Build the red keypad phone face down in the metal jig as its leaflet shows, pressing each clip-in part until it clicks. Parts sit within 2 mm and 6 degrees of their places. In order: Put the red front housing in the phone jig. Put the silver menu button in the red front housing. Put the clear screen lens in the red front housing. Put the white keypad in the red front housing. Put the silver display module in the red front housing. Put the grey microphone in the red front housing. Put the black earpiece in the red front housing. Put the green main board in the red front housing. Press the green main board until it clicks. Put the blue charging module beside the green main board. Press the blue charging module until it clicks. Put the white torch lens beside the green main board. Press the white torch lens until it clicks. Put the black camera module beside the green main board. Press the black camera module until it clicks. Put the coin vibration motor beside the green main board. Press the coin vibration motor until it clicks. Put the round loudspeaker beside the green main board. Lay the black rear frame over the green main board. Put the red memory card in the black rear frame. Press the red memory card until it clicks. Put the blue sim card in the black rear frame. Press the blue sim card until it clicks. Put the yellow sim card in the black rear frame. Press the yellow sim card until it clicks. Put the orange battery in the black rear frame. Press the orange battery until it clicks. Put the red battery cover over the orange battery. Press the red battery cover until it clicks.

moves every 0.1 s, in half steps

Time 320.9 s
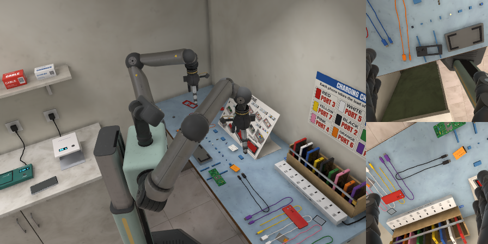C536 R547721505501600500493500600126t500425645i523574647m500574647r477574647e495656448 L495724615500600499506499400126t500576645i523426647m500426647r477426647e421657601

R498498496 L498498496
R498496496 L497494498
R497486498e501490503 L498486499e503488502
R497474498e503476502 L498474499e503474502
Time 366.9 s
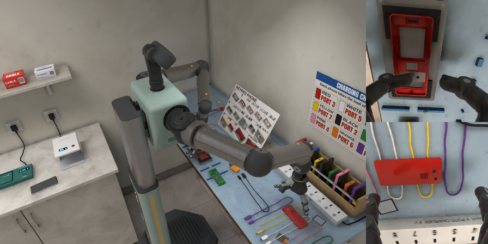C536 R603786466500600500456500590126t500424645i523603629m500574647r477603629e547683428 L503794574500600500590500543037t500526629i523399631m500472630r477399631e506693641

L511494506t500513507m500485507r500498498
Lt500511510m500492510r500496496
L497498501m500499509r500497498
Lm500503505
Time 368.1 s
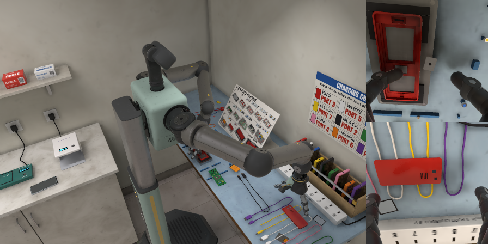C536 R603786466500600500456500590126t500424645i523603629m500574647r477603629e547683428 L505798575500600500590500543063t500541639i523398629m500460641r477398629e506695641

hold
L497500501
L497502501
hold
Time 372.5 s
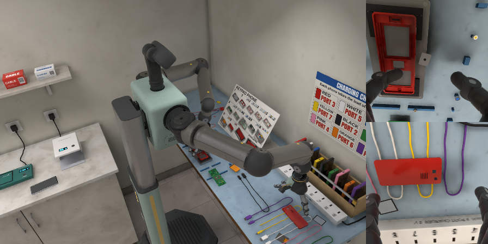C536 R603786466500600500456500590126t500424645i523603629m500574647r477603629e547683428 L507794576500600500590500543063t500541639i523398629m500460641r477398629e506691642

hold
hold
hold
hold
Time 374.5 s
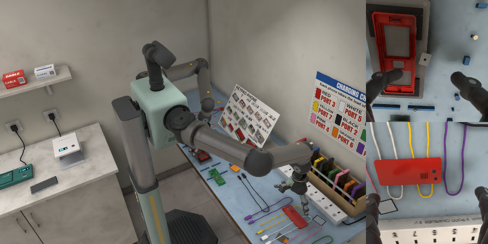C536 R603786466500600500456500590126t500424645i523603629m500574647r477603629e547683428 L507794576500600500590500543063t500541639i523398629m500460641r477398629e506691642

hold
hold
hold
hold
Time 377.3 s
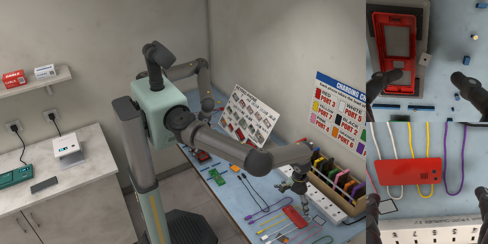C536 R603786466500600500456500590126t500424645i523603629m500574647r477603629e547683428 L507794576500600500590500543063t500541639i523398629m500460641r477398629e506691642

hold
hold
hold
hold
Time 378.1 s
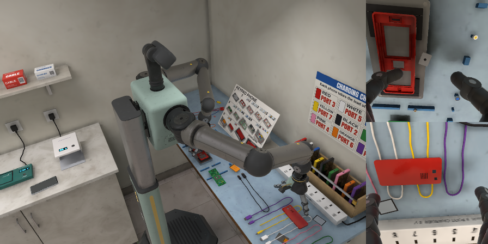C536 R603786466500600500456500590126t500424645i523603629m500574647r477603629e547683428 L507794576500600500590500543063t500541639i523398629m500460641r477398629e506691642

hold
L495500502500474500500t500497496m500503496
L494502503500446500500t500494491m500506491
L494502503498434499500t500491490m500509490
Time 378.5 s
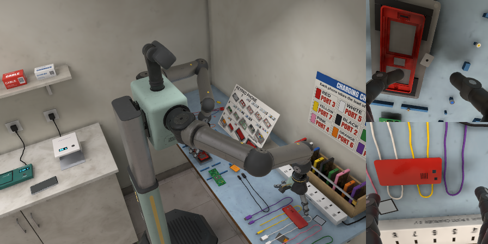C536 R603787466500600500456500590126t500424645i523603629m500574647r477603629e547683428 L506794576500600500580500560057t500538636i523398629m500464638r477398629e505692642

L494502506498432499500t500491493m500510493e493506510
L494502506500432500500t500493496m500510497e502488501
L495502504500432500500m500510499e503488499
L495502502498432499500t500497500m500505500
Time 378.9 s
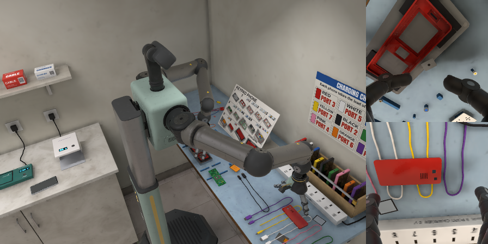C536 R603787466500600500456500590126t500424645i523603629m500574647r477603629e547683428 L506795577500600499539501592036t500529628i523398629m500475631r477398629e505692643

L494502503498430499500t500497501m500505500
L493504505498430499500t500496501m500503500
L493504505500430500500t500493501e494512506
L494502503500436500500t500495499i500501501m500505498r500501501e497508501
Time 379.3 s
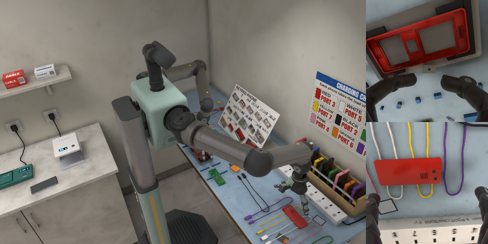C536 R603786466500600500456500590126t500424645i523603629m500574647r477603629e547683428 L505796577500600498493502600029t500526629i523398629m500480631r477398629e503695646

L496502503499442497500t500499500i500500499m500501500r500499500
L496500503499464497500t500498500i500500499
L496498503500488500500t500498499i500501501m500504498r500501501
Lt500494497i500503503m500510495r500505504
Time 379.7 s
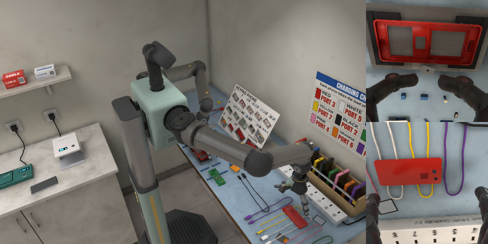C536 R603786466500600500456500590126t500424645i523603629m500574647r477603629e547683428 L505796578501600499460501591023t500522629i523398629m500482630r477398630e502697646

L497500501500500500500t500499500i500499500m500499500r500499499
Lt500500501
Lm500493503r500496496
Lr500496497
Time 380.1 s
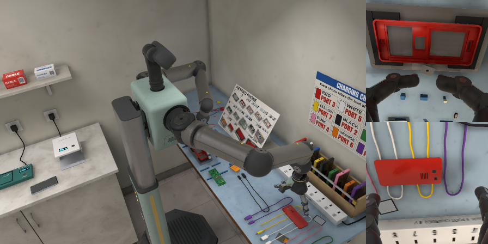C536 R603786466500600500456500590126t500424645i523603629m500574647r477603629e547683428 L505796578501600499459501591021t500521629i523397629m500482630r477400631e502697646

hold
hold
Lr500499499
hold
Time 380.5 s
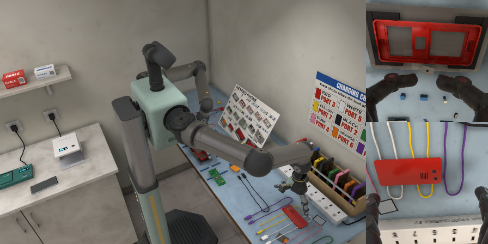C536 R603786466500600500456500590126t500424645i523603629m500574647r477603629e547683428 L505796578501600499460501591022t500521629i523397629m500481630r477397629e502697646

hold
hold
hold
hold
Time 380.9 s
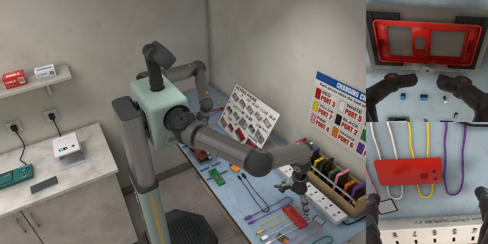C536 R603786466500600500456500590126t500424645i523603629m500574647r477603629e547683428 L505796578501600499460501591023t500521629i523397629m500481630r477397629e502697646

hold
hold
L497512501
L497526501
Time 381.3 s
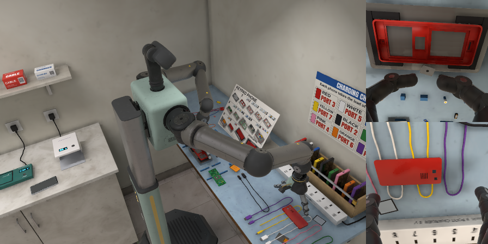C536 R603786466500600500456500590126t500424645i523603629m500574647r477603629e547683428 L505797578501600499459501591023t500521629i523397629m500481630r477397629e502697646

L497524501
L499516502
hold
L497502501
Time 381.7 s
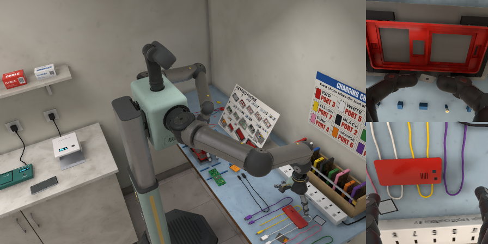C536 R603786466500600500456500590126t500424645i523603629m500574647r477603629e547683428 L505801578501600499459501591022t500521628i523397629m500481630r477397629e502700646

hold
Lt500500501m500500501
hold
hold
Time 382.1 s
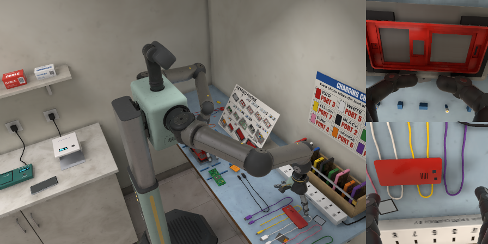C536 R603787466500600500456500590126t500424645i523603629m500574647r477603629e547683428 L505801578501600499460501591022t500521628i523397629m500481630r477397629e502700646

L502492501
L505484503
L513480505
L520484506
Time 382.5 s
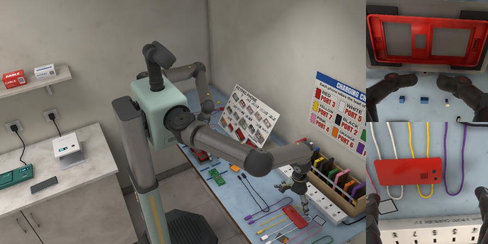C536 R603787466500600500456500590126t500424645i523603629m500574647r477603629e547683428 L507799578501600499460501591023t500521629i523397629m500481631r477397629e502698647

L513490505
hold
hold
hold
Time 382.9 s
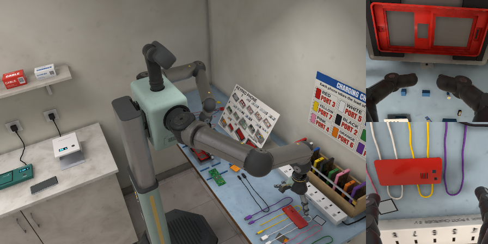C536 R603786466500600500456500590126t500424645i523603629m500574647r477603629e547683428 L509798579501600499460501591023t500521629i523397629m500481631r477397629e501697647

L498510499495496509500
L498522499492494516500
L498526499494496511500e496512503
L496524500498498504500
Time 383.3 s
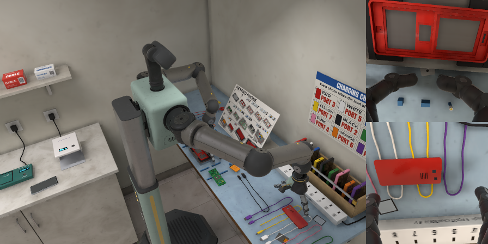C536 R603786466500600500456500590126t500424645i523603629m500574647r477603629e547683428 L509802579493600495457501590023t500521629i523397629m500481631r477397629e500700648

L496514500
hold
L497502501
L497506501
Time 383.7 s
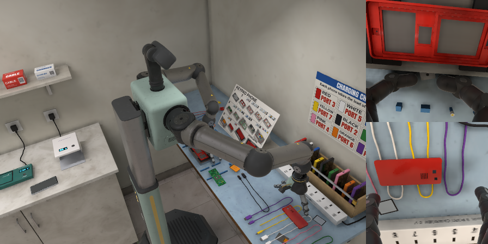C536 R603786466500600500456500590126t500424645i523603629m500574647r477603629e547683428 L508804578493600495456502590023t500521629i523397629m500481631r477397629e500701647

L497508501
L497508501
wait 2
Lt500499500m500502500
Lt500495500m500505500
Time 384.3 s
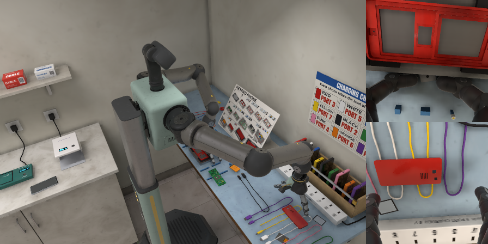C536 R603786466500600500456500590126t500424645i523603629m500574647r477603629e547683428 L509805578493600495457502590022t500521629i523397629m500481630r477397629e500702647

hold
L497502501
Lt500500499i500501501m500501500r500502501
Lt500501500i500503502m500501500r500504503
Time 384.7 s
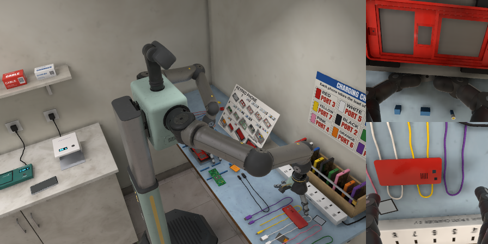C536 R603786466500600500456500590126t500424645i523603629m500574647r477603629e547683428 L509805578493600495457502590014t500517628i523397629m500485630r477398629e500702647

Li500503503r500505504
Lt500500501i500503502m500501500r500503503
Lt500499500i500505504m500501500r500503503
Li500504503r500505504
Li500503503
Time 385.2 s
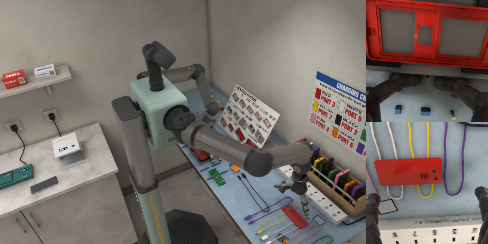C536 R603786466500600500456500590126t500424645i523603629m500574647r477603629e547683428 L509805578493600495457502590014t500517628i523403633m500486630r477399631e500702647

Lr500505504
Lr500505504
L496500503i500499499m500502499
hold
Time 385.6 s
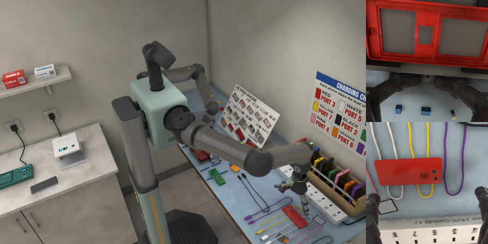C536 R603786466500600500456500590126t500424645i523603629m500574647r477603629e547683428 L509805578493600494457502590013t500517628i523403634m500486630r477400632e500702648

L496500503
L496498503t500499500m500501500
hold
L497498501
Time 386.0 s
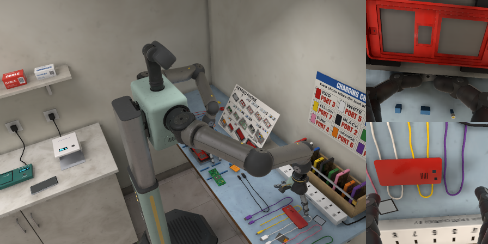C536 R603787466500600500456500590126t500424645i523603629m500574647r477603629e547683428 L509805578493600494457502590013t500517628i523404635m500487630r477401632e500702648

L497490501m500502500
L497480501
L499472502
L500470500t500498500
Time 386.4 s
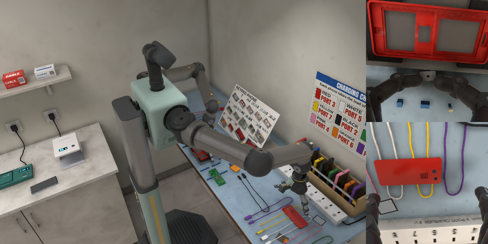C536 R603786466500600500456500590126t500424645i523603629m500574647r477603629e547683428 L509801579493600495457502590012t500517629i523405635m500487631r477404635e500699648

L498480499i500497497
Lt500499500i500496497m500501499r500499499
Lr500498499
Li500495496r500497498
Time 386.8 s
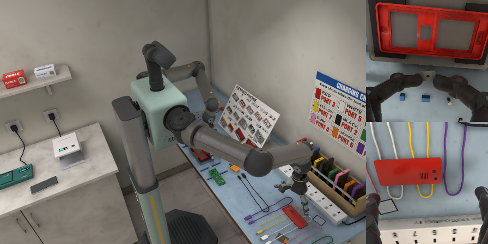C536 R603786466500600500456500590126t500424645i523603629m500574647r477603629e547683428 L509799578493600495456502590012t500517629i523403634m500487631r477404634e500698648

hold
Li500498498m500501500r500498498
L497498501500504500500r500497498
L492490498501528498500i500499499
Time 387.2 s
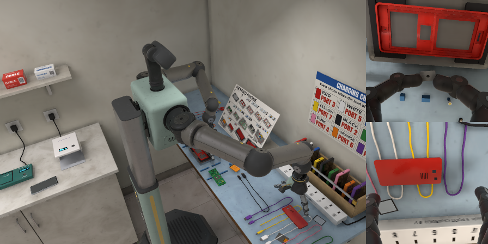C536 R603786466500600500456500590126t500424645i523603629m500574647r477603629e547683428 L509799578493600495458501591012t500517629i523402633m500487631r477402634e501698648

L484480492501554498500
L480482487501570498500i500497497
L480488487502576496500e523480469
L479492489502578496500e522480471
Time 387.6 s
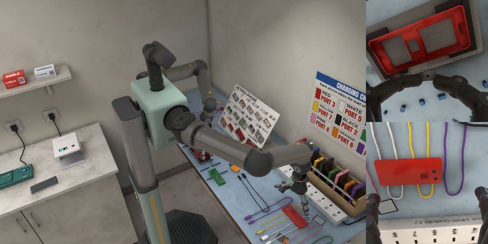C536 R603787466500600500456500590126t500424645i523603629m500574647r477603629e547683428 L505795576494600499506501600012t500517629i523403634m500487631r477399631e505694643

L479494489500578496500e518482475
L479494489499578497500
L478496486499580497500
L477500488497578496500
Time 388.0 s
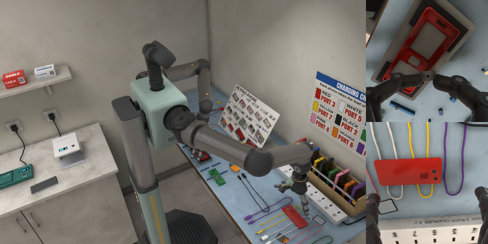C536 R603786466500600500456500590126t500424645i523603629m500574647r477603629e547683428 L501794573497600502562500579012t500517629i523404635m500487631r477399631e508691638

L479504489497578496500
L481510490496572498500
L482514491498562499500e507506488
L488510496498538499500e504498488
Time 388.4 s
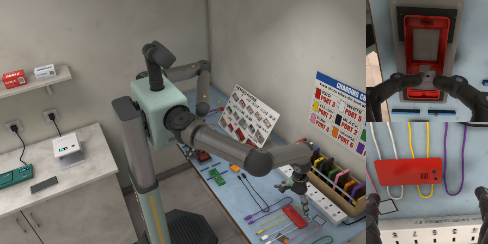C536 R603786466500600500456500590126t500424645i523603629m500574647r477603629e547683428 L497797571500600500594500535012t500517629i523404635m500487631r477399631e510691635

Le499498497
L497500501
L497500501500500500500
hold
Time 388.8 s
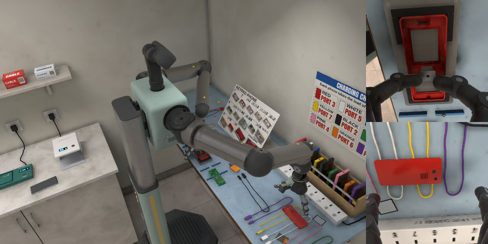C536 R603786466500600500456500590126t500424645i523603629m500574647r477603629e547683428 L497797571500600500595500530012t500517629i523404635m500487631r477399631e510691635

hold
L496506498500506500500
L495510497500512500500
L496508500
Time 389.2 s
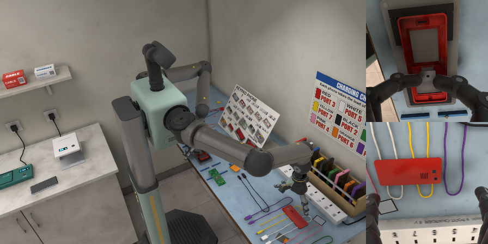C536 R603786466500600500456500590126t500424645i523603629m500574647r477603629e547683428 L497798570500600500596500527012t500517629i523404635m500487631r477399631e510692634

L497502501
hold
L497498501500502500500
hold
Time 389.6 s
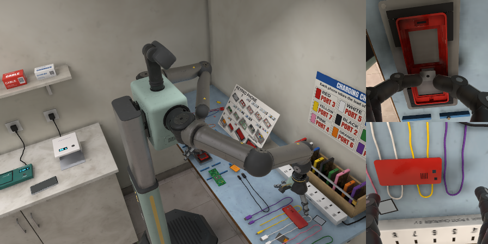C536 R603786466500600500456500590126t500424645i523603629m500574647r477603629e547683428 L497799570500600500597500524012t500517629i523404635m500487631r477399631e510692634

hold
L498502499
L498506499
hold
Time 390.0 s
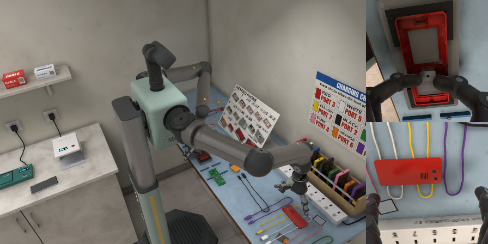C536 R603786466500600500456500590126t500424645i523603629m500574647r477603629e547683428 L497799570500600500597500524012t500517629i523404635m500487631r477399631e510693634

hold
hold
L499500502
L498502504
hold
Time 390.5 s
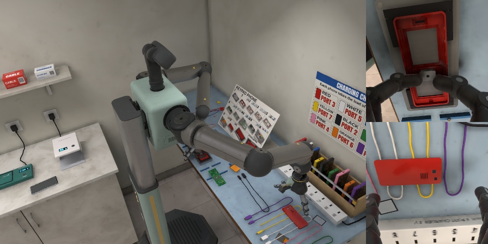C536 R603786466500600500456500590126t500424645i523603629m500574647r477603629e547683428 L497800570500600500597500524012t500516629i523404635m500487631r477399631e510693634

hold
hold
Li500495496m500500499
Lt500501500i500494495m500499500r500499499
Lm500497500r500498498
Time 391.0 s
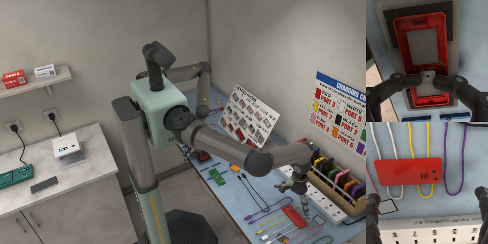C536 R603787466500600500456500590126t500424645i523603629m500574647r477603629e547683428 L497800570500600500597500524012t500516629i523400631m500487630r477399631e510693634

L497500501t500502500
Lm500496500
Li500499499m500497501
Lt500502501m500497501
hold
Lt500502501m500497501
hold
Lt500502501
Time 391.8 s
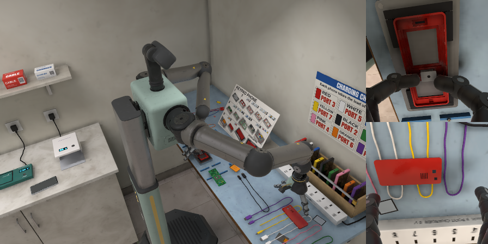C536 R603786466500600500456500590126t500424645i523603629m500574647r477603629e547683428 L497800570500600500597500524017t500518629i523399630m500483630r477397629e510693634

Lm500498502
hold
L497498501495500497500m500498502
L493494501485500494500
L490494502476500494500
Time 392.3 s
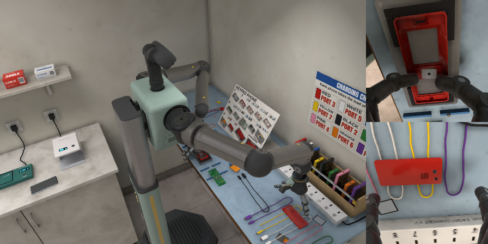C536 R603787465500600500456500590126t500424645i523603629m500574647r477603629e547683428 L497799570502600493597500524019t500519629i523399630m500482632r477397629e508693639

L494498503472500494500t500499500
L495500504468500492500m500501499
L495500502466500491500
L495498502468500492500m500502499
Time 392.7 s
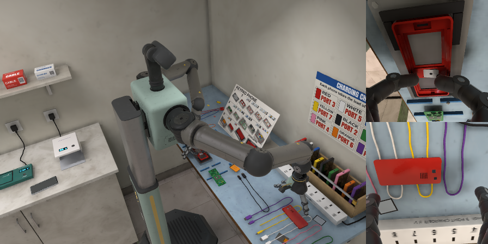C536 R603786466500600500456500590126t500424645i523603629m500574647r477603629e547683428 L496799570508595469597500524018t500518629i523399630m500483631r477397629e490698659

L496498503468500492500
L496500503468500492500m500501500
L495502504466500491500
L496500503474500493500
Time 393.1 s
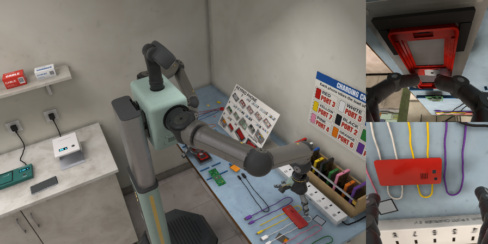C536 R603786466500600500456500590126t500424645i523603629m500574647r477603629e547683428 L496799570513585448597500524017t500518629i523399630m500484631r477397629e469703672

L498500504
hold
hold
hold
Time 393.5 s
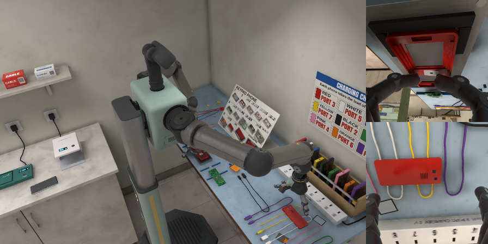C536 R603787466500600500456500590126t500424645i523603629m500574647r477603629e547683428 L497799570513583446597500524017t500518629i523399630m500484631r477397629e464704674

hold
hold
hold
L498490499504498500500
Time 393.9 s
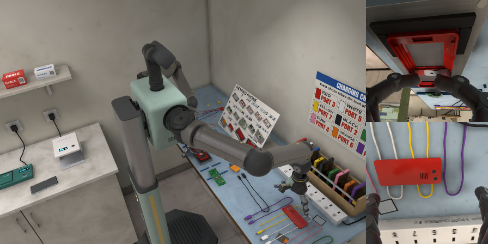C536 R603786466500600500456500590126t500424645i523603629m500574647r477603629e547683428 L496798571513583446597500525017t500518629i523399630m500484631r477397629e464704674

L498482499512496504500
L497482496527492510500
L498486495543486514500
L503488495549484515500
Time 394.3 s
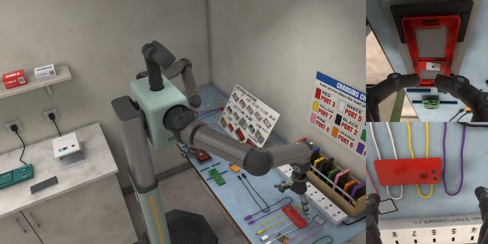C536 R603786466500600500456500590126t500424645i523603629m500574647r477603629e547683428 L496795570509594468595501532017t500518629i523399630m500484631r477397629e481699666

L506490497551484516500
L506490497550482517500
L512490504540486515500t500503500m500496500
L522490514521492507500t500507500m500493500
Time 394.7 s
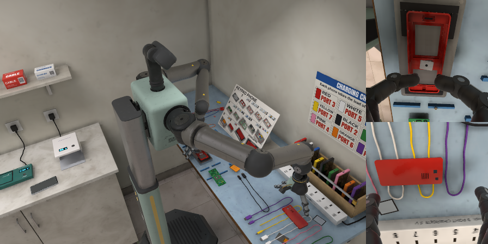C536 R603787465500600500456499590126t500424645i523603629m500574647r477603629e547683428 L499794571501600499591500542019t500519629i523399630m500482631r477397629e508691638

L529492522t500510501m500490500
L532496524t500512500m500489500
L525498518t500512502m500488502
Lt500513507m500488507
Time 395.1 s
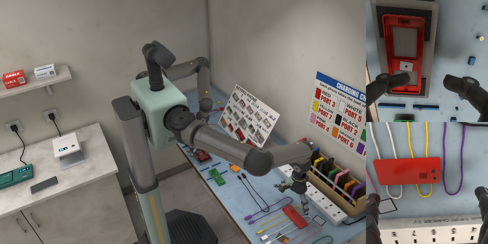C536 R603786466500600500456500590126t500424645i523603629m500574647r477603629e547683428 L505793575500600500590500543044t500531630i523399630m500470632r477397629e507688640

L501498498t500511509m500489510
hold
hold
hold
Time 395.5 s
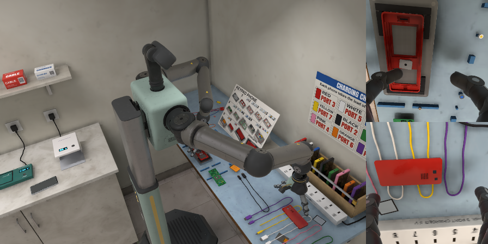C536 R603787465500600500456500590126t500424645i523603629m500574647r477603629e547683428 L505793574500600500590500543063t500541639i523399630m500460641r477397629e507688640

hold
hold
hold
L506502501t500500499
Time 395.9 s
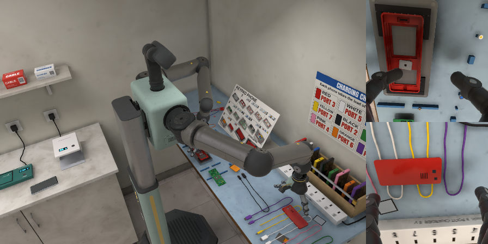C536 R603786466500600500456500590126t500424645i523603629m500574647r477603629e547683428 L505793575500600500590500543063t500541639i523399630m500460641r477397629e507688640

L516506504
L512514504
L501520503
L497516501
